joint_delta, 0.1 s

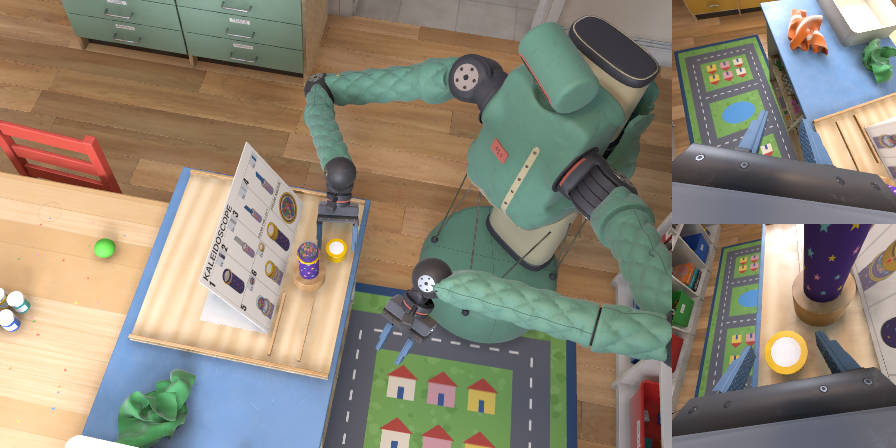R joints 40 51 -40 133 -118 72 14, 643 -143 56, 44 54 -72, 77 -64 0, 85. L joints 131 47 -122 118 -108 73 -96, 777 236 266, 62 19 -76, 22 -97 -6, 44. Torso joints 480. Base. Camera 1204 564 1744, -31 -39 -87, -80 60 2

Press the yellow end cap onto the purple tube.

R488502497498490490496500 B500500500
